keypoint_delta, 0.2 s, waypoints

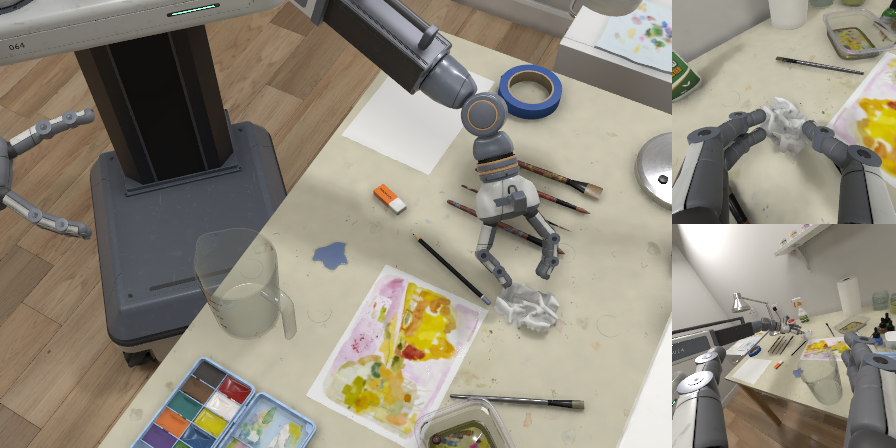R -356 814 636, 99 9 4, 0 37 -93, 126, tips 0 -75 146, 12 74 147, -12 74 147. L 235 1085 637, 23 64 -73, -97 11 -21, 39, tips 0 29 145, 12 -27 146, -12 -27 146. Camera 1147, -4 83 56, 100 4 0

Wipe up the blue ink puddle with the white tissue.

R500500500500500501500499501 L501505498496499497505498500t500501500i500499500m500499500
